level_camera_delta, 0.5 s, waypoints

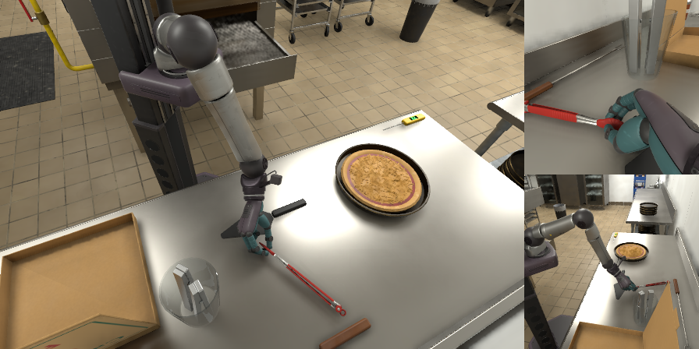R 39 743 339, 53 73 -44, -64 0 -77, 2, tips 17 44 120, 22 65 123, 7 58 122, -10 40 60, -21 40 54. Camera 772, 2 78 63, 100 -3 0

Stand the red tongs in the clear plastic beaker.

R476442445514471526498t499518492i500495498m498485494r500501496l500501497
